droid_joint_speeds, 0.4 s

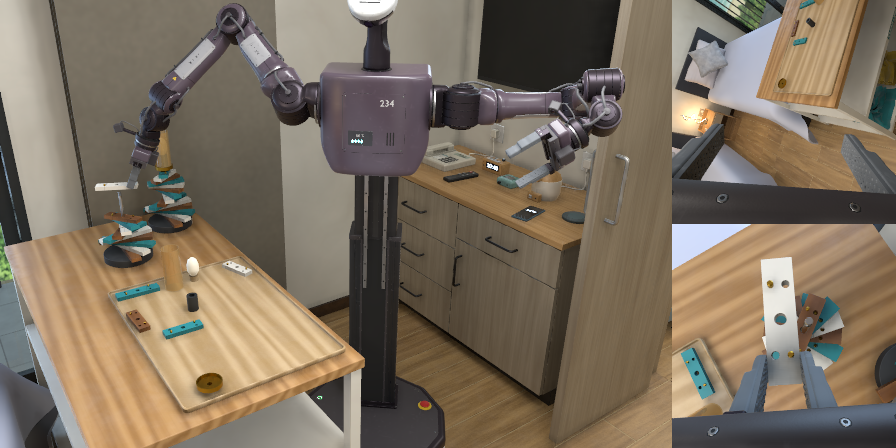R joints 40 147 -100 108 -22 8 -39, 38 -722 265, 10 -41 -91, -97 -24 0, 29. L joints 92 100 -69 107 -77 60 158, 389 333 472, 20 -84 -50, -55 33 -77, 110. Torso joints 866. Base. Camera 1786 101 951, -91 -11 -41, -12 99 0

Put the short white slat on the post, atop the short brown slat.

[0.07, -0.06, -0.18, -0.09, 0.07, -0.06, 0.01, 1.00, -0.01, -0.01, 0.00, -0.01, 0.00, 0.00, -0.01, 0.00, 0.000, 0.000, 0.000, 0.000]
